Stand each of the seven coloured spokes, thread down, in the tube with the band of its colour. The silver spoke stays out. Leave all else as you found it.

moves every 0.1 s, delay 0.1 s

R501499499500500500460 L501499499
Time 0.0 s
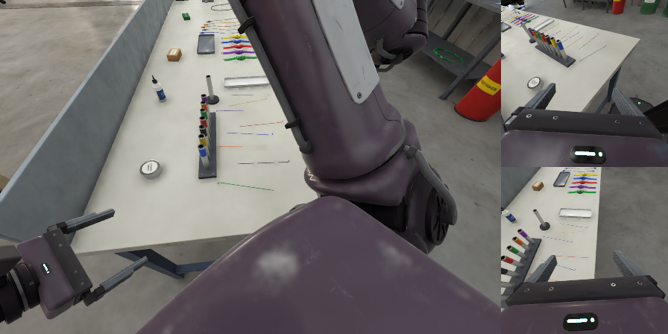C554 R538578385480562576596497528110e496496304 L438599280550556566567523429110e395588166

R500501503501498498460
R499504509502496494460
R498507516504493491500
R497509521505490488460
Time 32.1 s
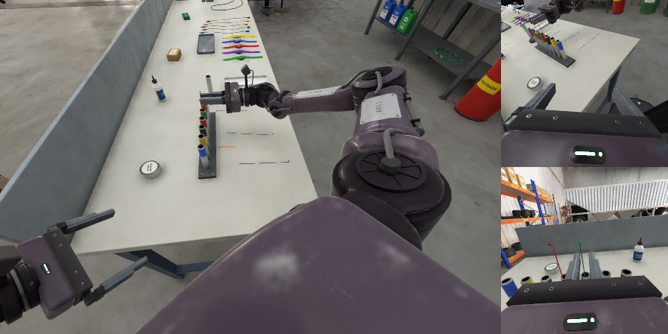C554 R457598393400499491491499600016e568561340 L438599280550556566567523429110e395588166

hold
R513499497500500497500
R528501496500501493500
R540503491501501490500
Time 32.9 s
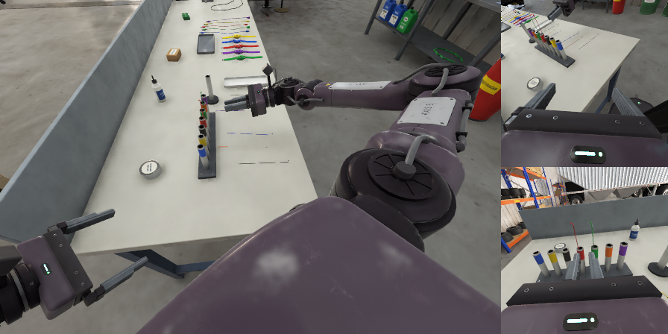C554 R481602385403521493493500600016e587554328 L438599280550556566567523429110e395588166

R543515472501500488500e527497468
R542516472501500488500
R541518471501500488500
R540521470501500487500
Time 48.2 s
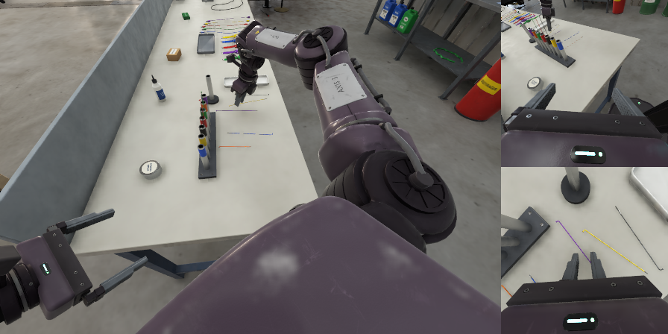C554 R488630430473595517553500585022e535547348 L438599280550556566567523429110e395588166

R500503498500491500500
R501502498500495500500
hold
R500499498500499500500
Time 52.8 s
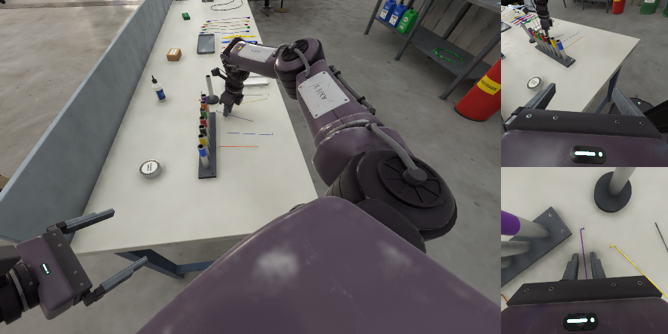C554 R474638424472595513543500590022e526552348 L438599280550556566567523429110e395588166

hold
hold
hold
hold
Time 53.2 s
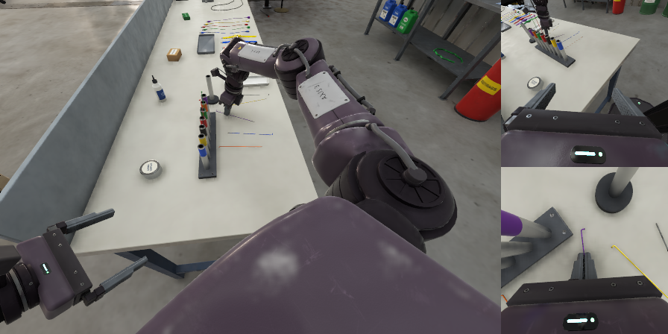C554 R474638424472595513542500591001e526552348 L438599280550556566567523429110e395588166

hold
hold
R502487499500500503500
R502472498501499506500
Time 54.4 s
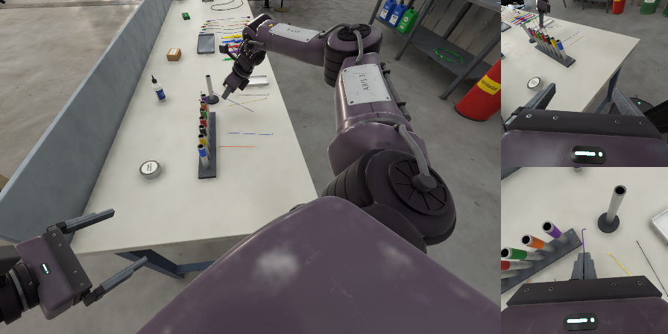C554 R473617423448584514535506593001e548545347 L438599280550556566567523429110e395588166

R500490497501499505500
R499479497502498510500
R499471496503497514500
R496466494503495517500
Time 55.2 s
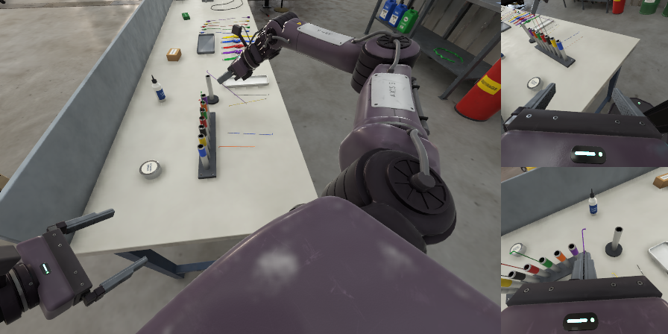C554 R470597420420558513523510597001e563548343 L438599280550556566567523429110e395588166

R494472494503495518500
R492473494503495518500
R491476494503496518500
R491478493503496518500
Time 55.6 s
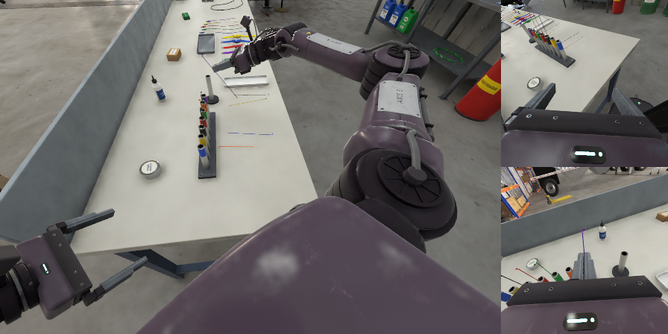C554 R467585418406534509513510599001e569552340 L438599280550556566567523429110e395588166

R491480493503495518500
R491482494503495519500
R490484494503495519500
R489487494503495518500
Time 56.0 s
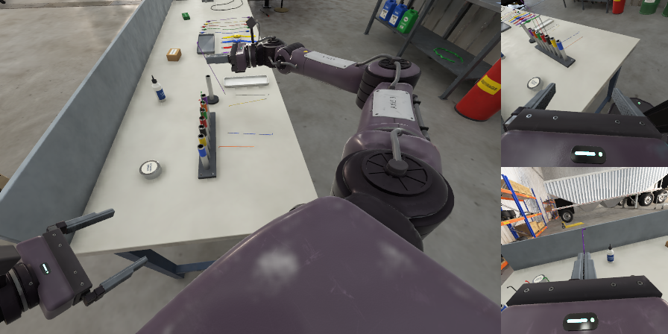C554 R463577416400506503503508600001e569557340 L438599280550556566567523429110e395588166

R488489494503496518500
R488492494503496518500
R490495495502496516500
R492498496502497512500
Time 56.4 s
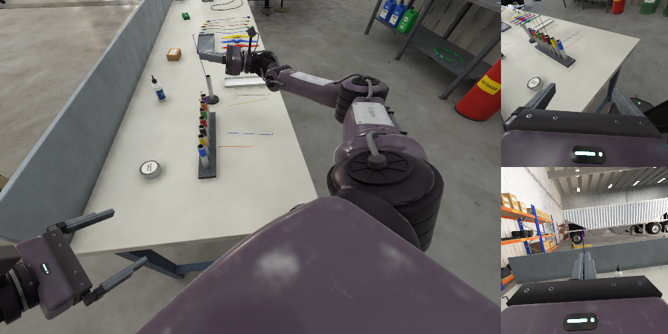C554 R458573414402480495494503600001e561567342 L438599280550556566567523429110e395588166

R494499497502498508500
R496499497501499506500
hold
R500499498500500501500
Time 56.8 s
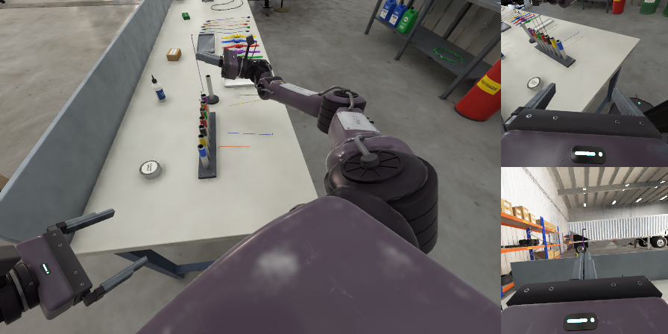C554 R456573414405469492492500600001e553575342 L438599280550556566567523429110e395588166

hold
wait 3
R499498498
hold
hold
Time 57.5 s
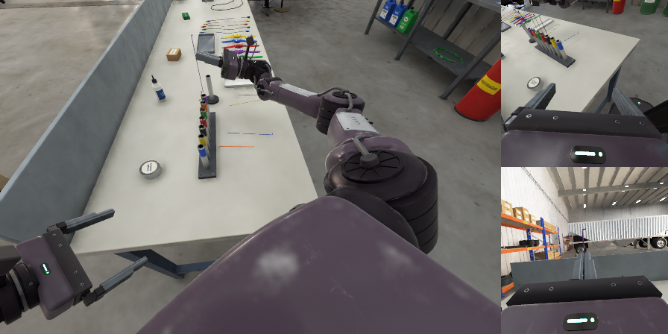C554 R456573414405469492492500600001e552576342 L438599280550556566567523429110e395588166

hold
R499504499
R499509500
R499509500
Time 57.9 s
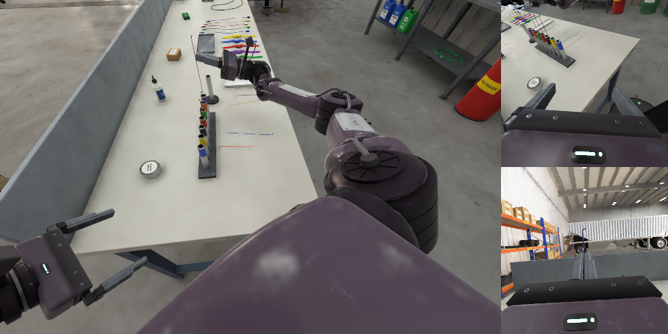C554 R455574414405469492491500600001e552576343 L438599280550556566567523429110e395588166

R500507499
R501506498
R501507498
R500514498
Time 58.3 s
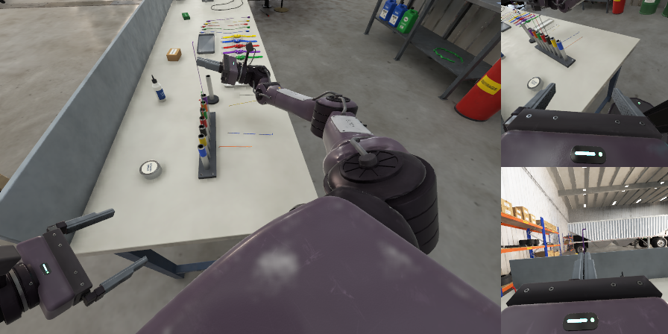C554 R456578414405469492492500600001e550578342 L438599280550556566567523429110e395588166

R500522498
R499531498
R499536499
R500538499
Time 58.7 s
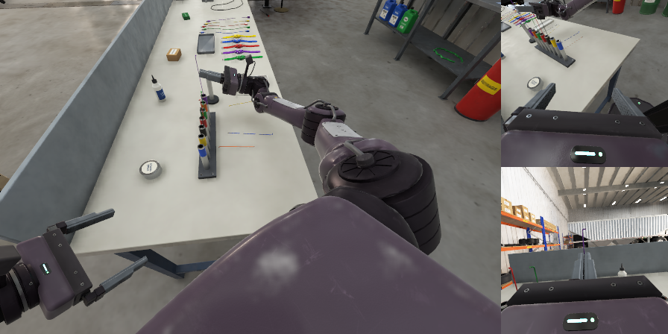C554 R455590414405469492492500600001e544583341 L438599280550556566567523429110e395588166

R500534498
R500522497
R500510497
hold
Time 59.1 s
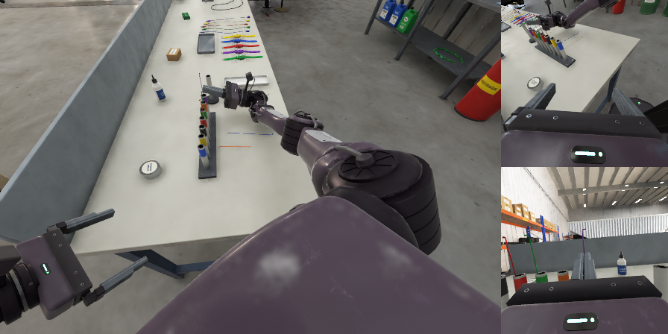C554 R456603414405469492492500600001e532589339 L438599280550556566567523429110e395588166

R501500497
hold
hold
R500500498500500499515
hold
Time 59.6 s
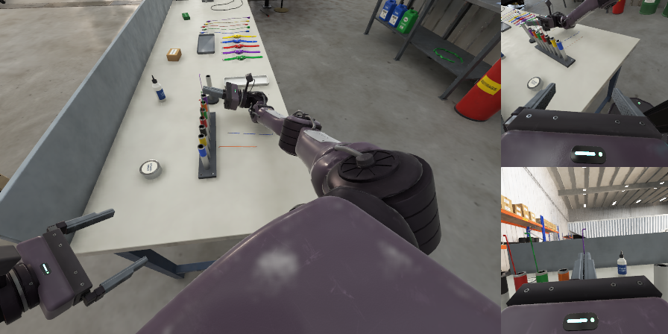C554 R455603414405469492492500600001e531589339 L438599280550556566567523429110e395588166

hold
hold
hold
R501498498500500500500
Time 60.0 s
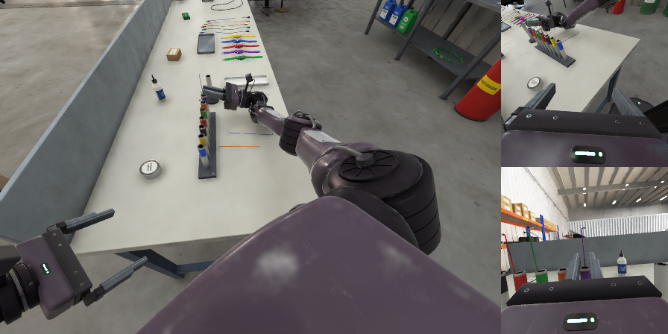C554 R455604414405469492492500600016e531589338 L438599280550556566567522429110e395588166

hold
hold
hold
hold
R513499498500501497500
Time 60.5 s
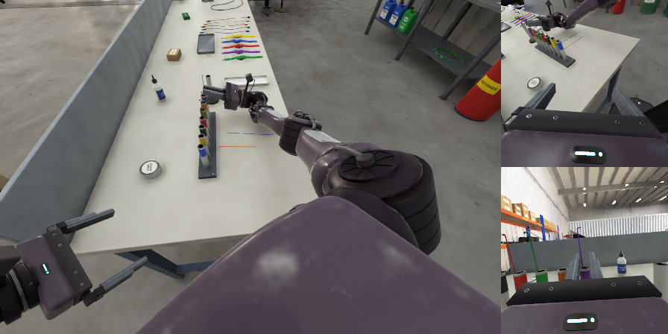C554 R455603414405469492492500600016e531589339 L438598280550556566567523429110e395588166

R526499497500501492500
R537501494501502488500
R541503490501502485500
R542506486500502483500
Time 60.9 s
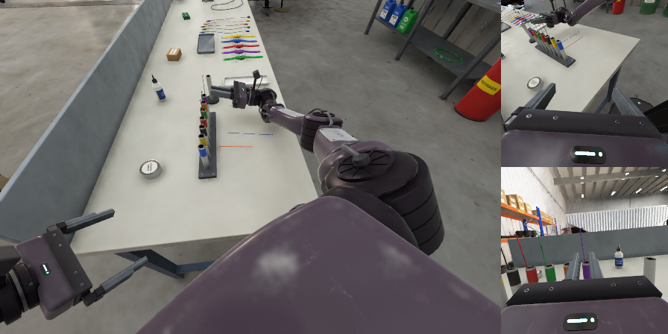C554 R465604413402480494494500600016e548586339 L439599280551556566567523429110e395588166

R542508483500502483500
R541510481500502484500
R541512480500502483500
R539515479501502483500
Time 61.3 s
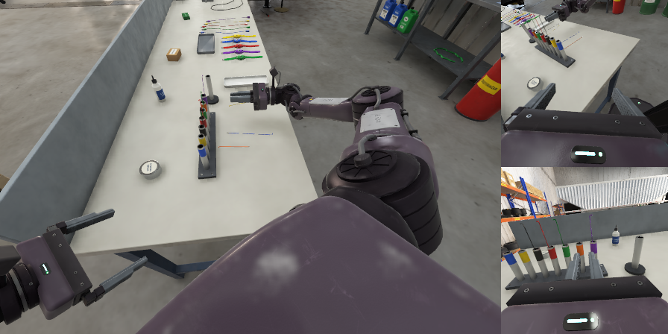C554 R483608407400505498498502600016e572568337 L438599280550556566567523429110e395588166

R537517478501502483500
R533519478500502482500
R529520480500502482500
R523523482500502482500
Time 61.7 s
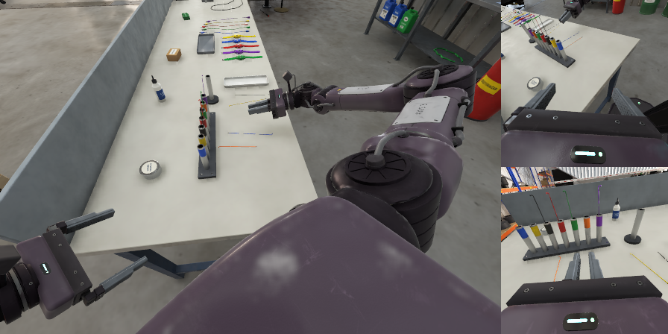C554 R499616398405531502502502600016e587554327 L438599280550556566567523429110e395588166

R516524485500502482500
R509521490500502485500
R504517494500501488500
R501513497500501491500
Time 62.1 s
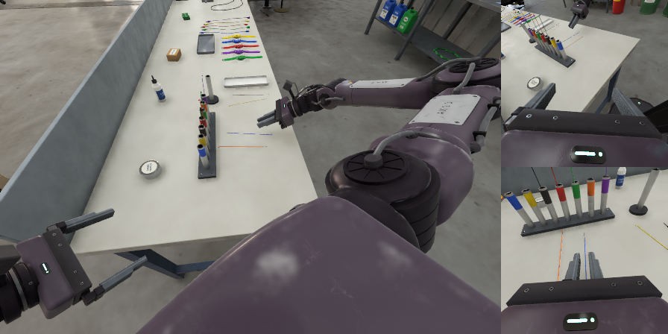C554 R507626392416554505506501600016e592549322 L438599280550556566567523429110e395588166

R499508498500501494500
R498503498
hold
hold
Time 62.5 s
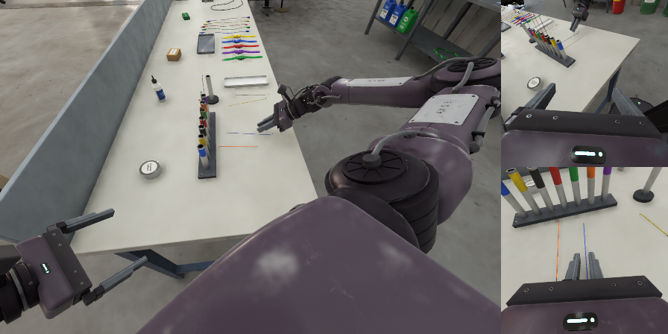C554 R507630391421561506507500600016e591549323 L438599280550556566567523429110e395588166

hold
R500505499
R500511500
R499512500
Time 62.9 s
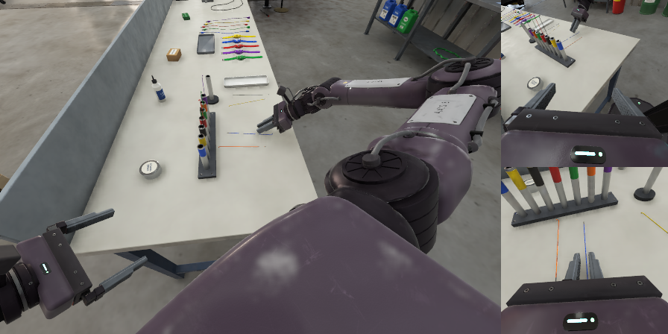C554 R507632391421561506507500600016e591550324 L438599280550556566567523429110e395588166

R500510500
R500508499
R500505498
hold
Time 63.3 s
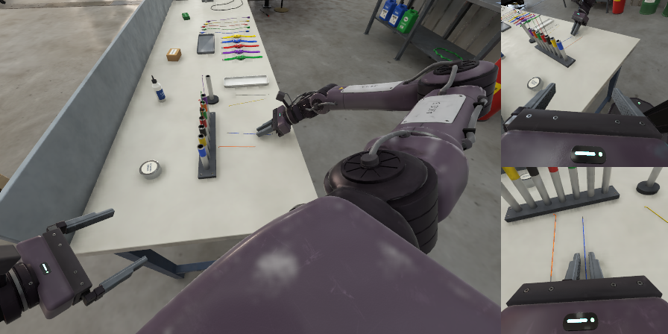C554 R507637392421561505507500600016e589551325 L438599280550556566567523429110e395588166

R501501499
hold
hold
R501501499500500499484
hold
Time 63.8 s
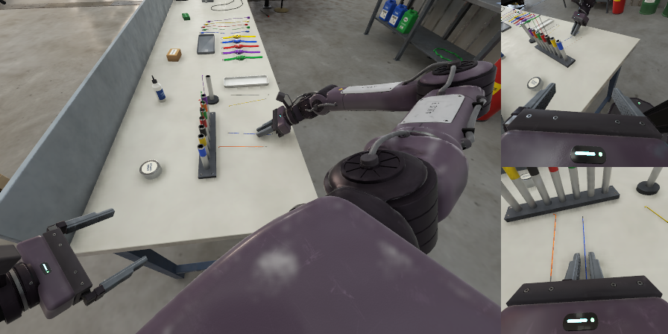C554 R507637392421561506507500600016e589552326 L438599280550556566567523429110e395588166

hold
hold
hold
hold
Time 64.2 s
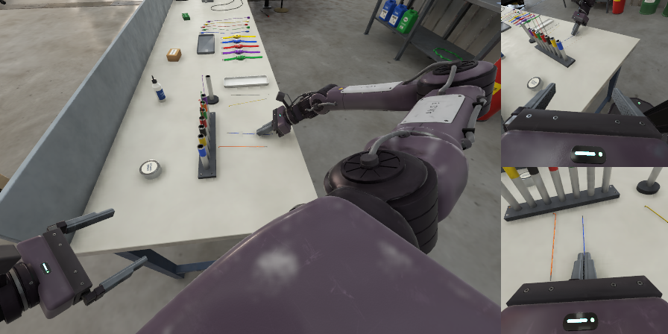C554 R507637392421561506507500600001e589552326 L438599280550556566567523429110e395588166

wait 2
R500490495497503499500
R499480491494506499500
R498474488491510498500
R497475486488512497500
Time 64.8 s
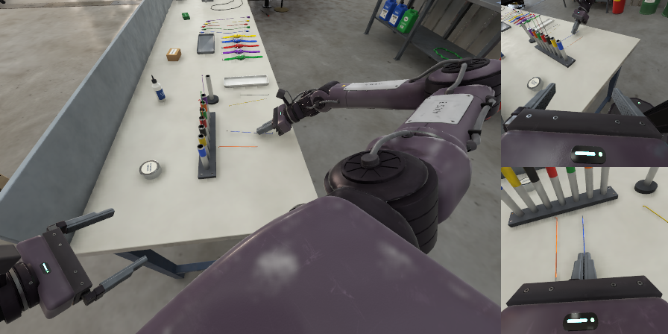C554 R507633390422562506512505599001e591549323 L438599280550556566567522429110e395588166

R497477486487513497500
R496479487487513498500
R496482488489511498500
R497486490492508498500
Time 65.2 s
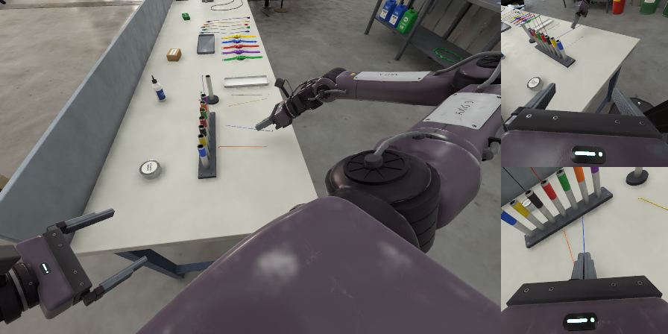C554 R505623385426567509532523592001e595545318 L438599280550556566567523429110e395588166

R498492494495504499500
hold
hold
hold
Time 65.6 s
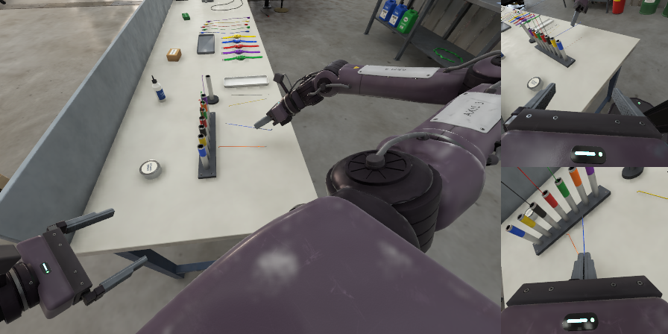C554 R504620382428569509539530587001e596544316 L438599280550556566567523429110e395588166

R499494495497503500500
R497488491493507499500
R495483488491510498500
R493480486489511497500
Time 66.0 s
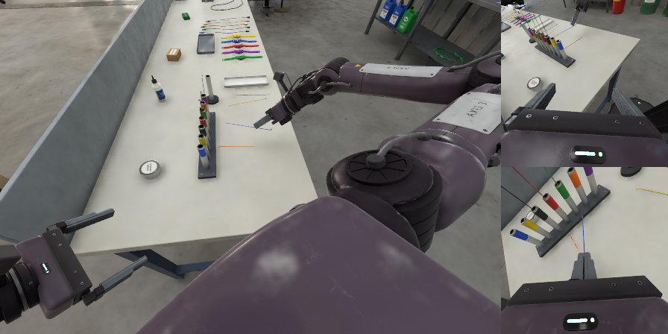C554 R504617381429570509543534583001e597544315 L438599280550556566567523429110e395588166

R492479486487512497500
R492480486487512498500
R492480485487512498500
R492479485487513497500e500505503
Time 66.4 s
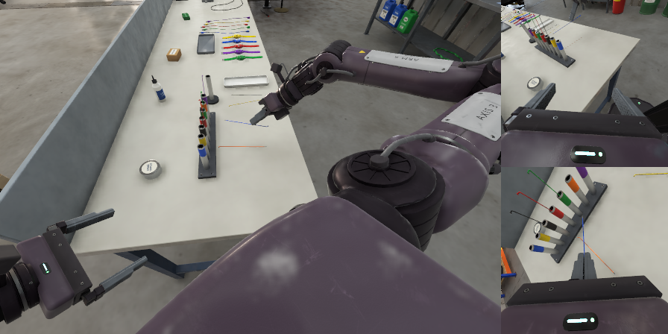C554 R500609375433574508559546566001e598543314 L438599280550556566567523429110e395588166

R491480485488513497500e496508506
R490480485488512498500
R489481486487512498500
R489481486487512497500
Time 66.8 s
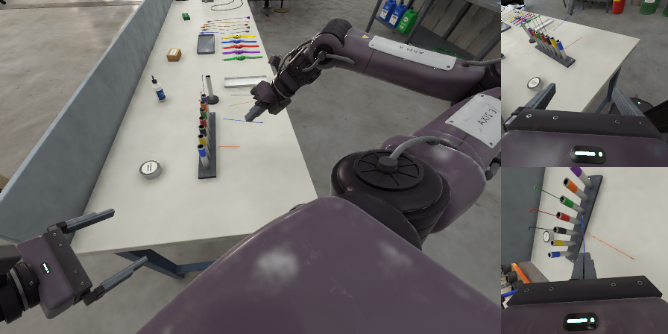C554 R496599369438578506573555540001e597546316 L438599280550556566567523429110e395588166

R489482486487512497500
R489482486487512497500
R488482487487512498500
R488483488487513498500
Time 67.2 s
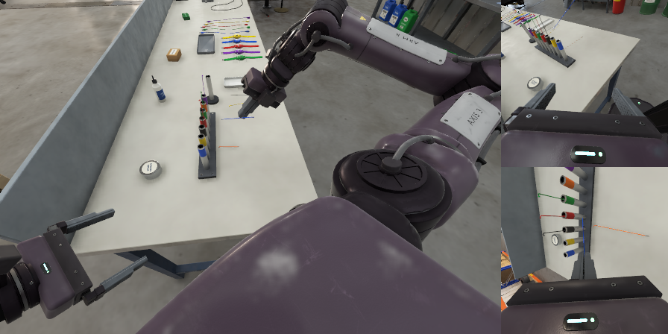C554 R491592364441581502580558517001e593548321 L438599280550556566567523429110e395588166

R488484488487513497500
R488484488488512497500
R487485488488512497500
R488486489487512498500
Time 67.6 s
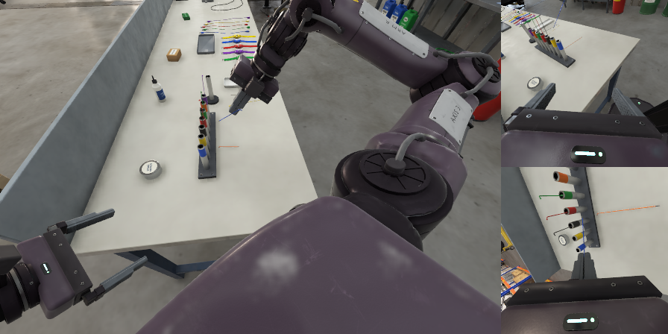C554 R486585359444583497583555490001e587550328 L438599280550556566567523429110e395588166

R489488491489510498500
R491490492491509498500e487497510 Le500501501
R491491493491509498500e491492506
R490490492490510498500e490491507
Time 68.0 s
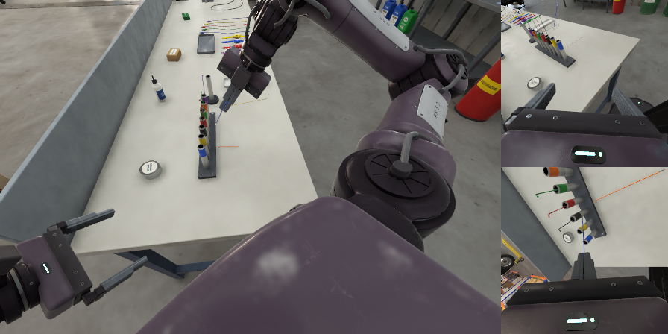C554 R481580355446584491581549467001e581550333 L438599280550556566567523429110e395588166

R488490491488511498500e488490507
R487491492488512498500e488491507
R487491493488513498500
R488492493487513497500
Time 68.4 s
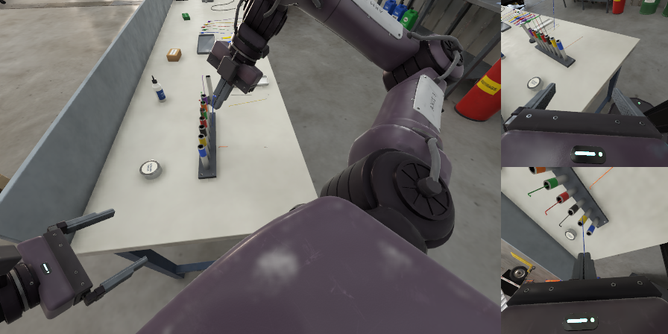C554 R476576352446583486575539446001e576546336 L438599280550556566567523429110e395588166

R488493493487512497500e488491506
R488495494487512498500e492490503
R488495495488512498500e493491503
R488497496488512498500e491495504
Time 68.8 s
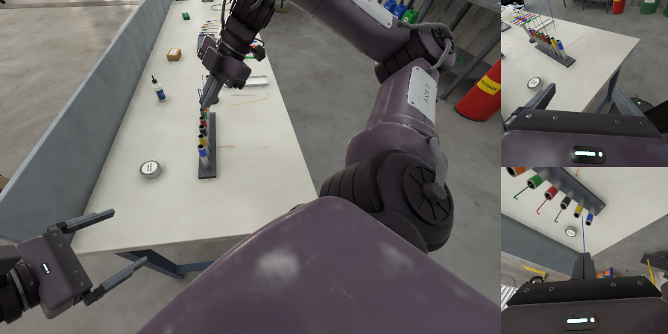C554 R470574350447582480563523426001e572543338 L438599280550556566567523429110e395588166

R488498496488512498500e491497504
R491500497489511498500e494499503
R493499498492508499500
R495500498494505499500
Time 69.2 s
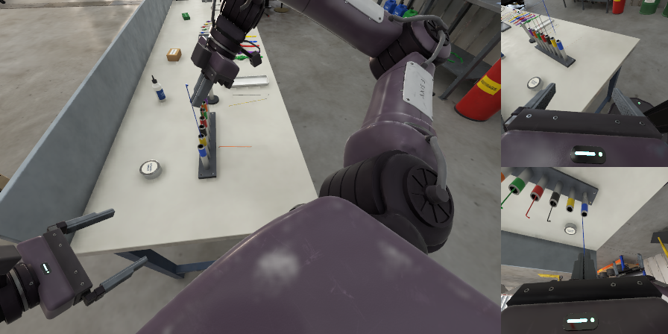C554 R465573349445580475549506413001e569541340 L438599280550556566567523429110e395588166

R497500498496504499500
hold
hold
hold
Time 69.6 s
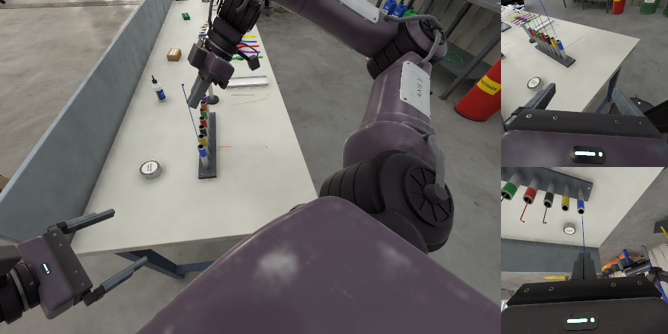C554 R463573349445579473544500410001e568541340 L438599280550556566567523429110e395588166

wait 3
R501500500
hold
R501499499
hold
R500500498
R500504499
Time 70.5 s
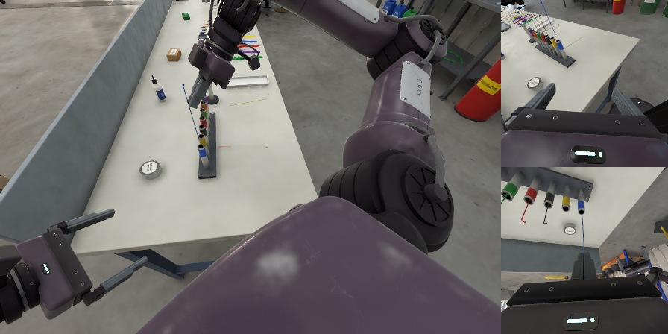C554 R464573349445579473544500410001e568541340 L438599280550556566567523429110e395588166

R500508500
R500508500
R500507499
R500506498
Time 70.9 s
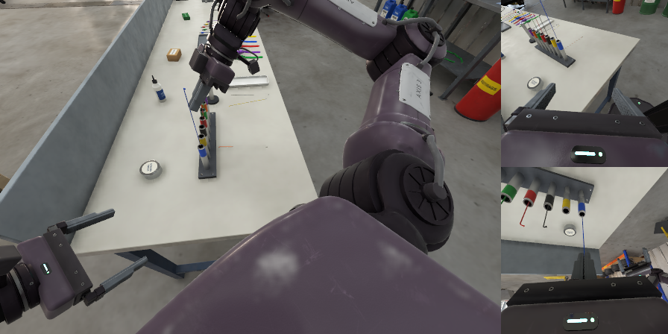C554 R463576349445579473544500410001e568542340 L438599280550556566567523429110e395588166

R501508498
R501514499
R500522499
R500532499
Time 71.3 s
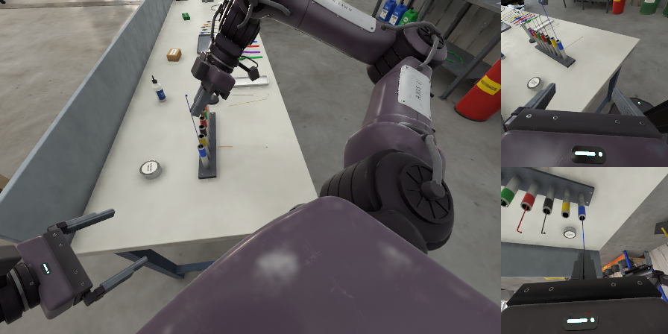C554 R463581349445579473544500410001e569544340 L438599280550556566567523429110e395588166

R501538499
R501538499
R500533499
R501523499
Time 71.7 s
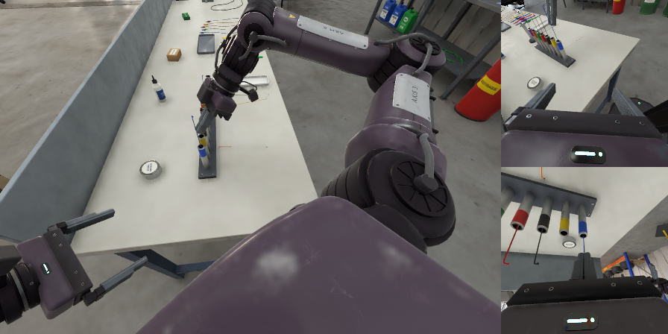C554 R463597349445579473544500410001e571548339 L438599280550556566567523429110e395588166

R501512499
hold
hold
hold
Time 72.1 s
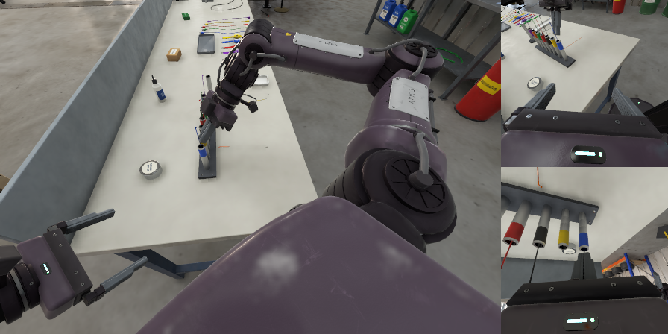C554 R463604349445579473544500410001e572549339 L438599280550556566567523429110e395588166

hold
R500499499500500500515
hold
hold
hold
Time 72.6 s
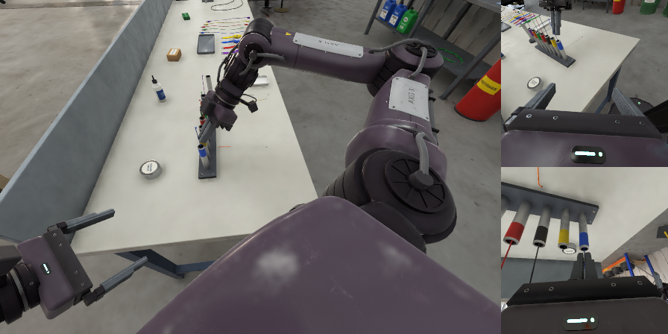C554 R463604349445579473544500410010e572549339 L438599280550556566567523429110e395588166

hold
hold
hold
hold
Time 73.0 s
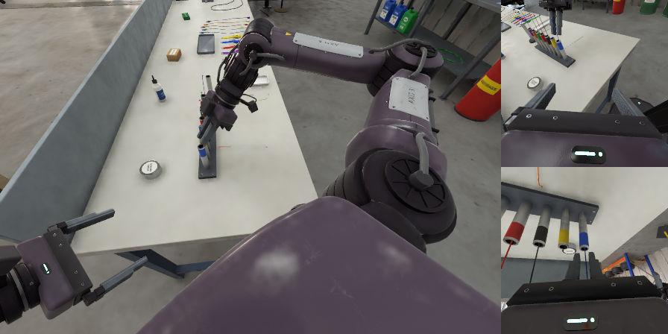C554 R463604349445579473544500410016e572549339 L438599280550556566567523429110e395588166

R507495503505498501515
R512491509510497501500
R514491514513495501500
R514494518516494501500
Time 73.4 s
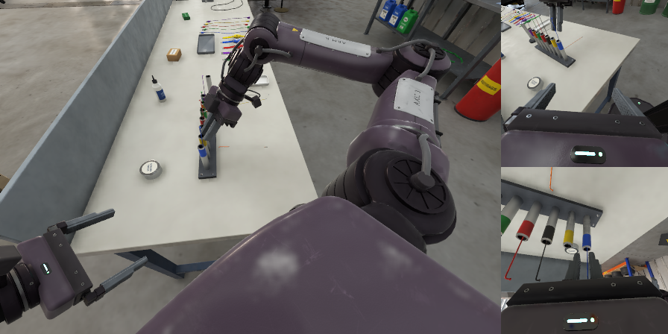C554 R467602352445581479547509412016e574549338 L438599280550556566567523429110e395588166

R513496524518494500500
R513498529518495499500
R513500534517495498500
R513502538517496497500
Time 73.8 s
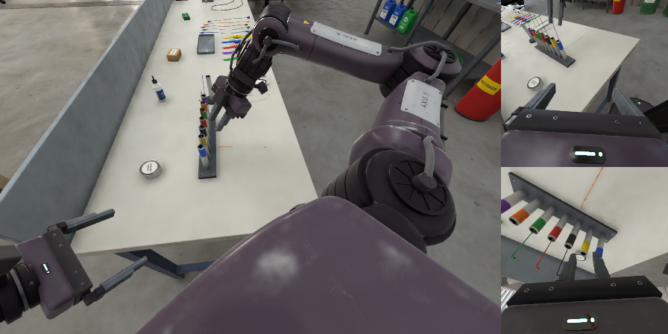C554 R473600364446584496554531422031e577549336 L438599280550556566567523429110e395588166

R513504542518496496500
R512506545517496495500e494496503
R511508547516497494500e489495506
R511509548516498493500e487496507
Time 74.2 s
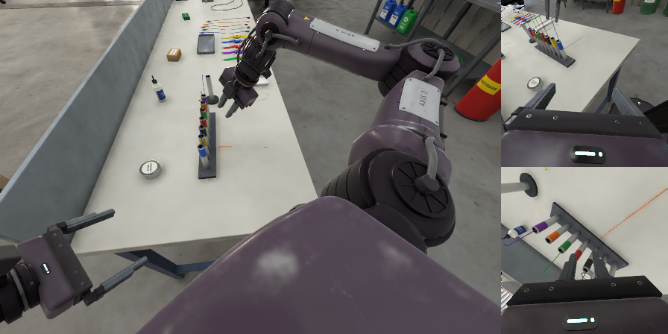C554 R478603384452586515562546436031e576549336 L438599280550556566567523429110e395588166

R511512548515498491500
R509512549514498490500
R508514548513498489500
R508515547512497489500
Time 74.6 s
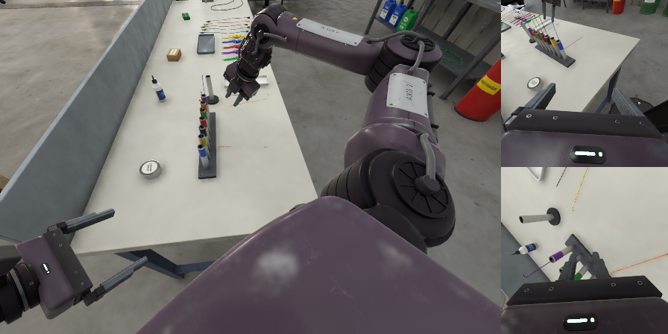C554 R483609406463587532571549449031e570547340 L438599280550556566567523429110e395588166

R507516545512497488500
R507517543511498486500
R506517539510497485500
R504518535509496484500
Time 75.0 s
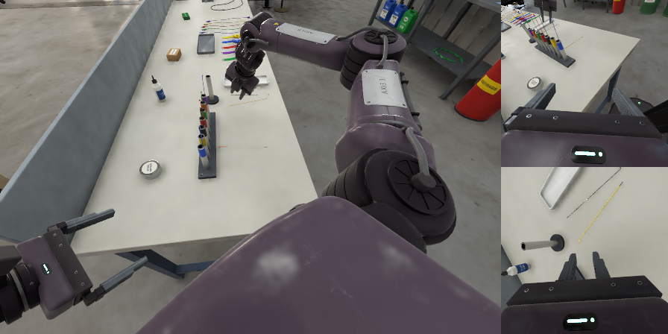C554 R487616427479587545582540460031e558547345 L438599280550556566567523429110e395588166

R503518530508496484500
R503518526507496483500e453503505
R502517520506496483500
R501515514505495483500
